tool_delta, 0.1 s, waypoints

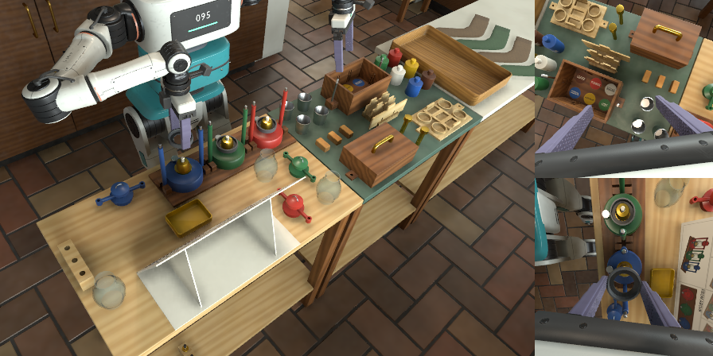R -160 874 882, -1 100 0, 49 0 -87, 68. L 348 830 1272, 24 97 -9, -36 0 -93, 128. Base. Camera 1059, 8 76 65, 100 -10 0

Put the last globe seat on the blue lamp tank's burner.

R502501562500501501497 L500500499 B500500500
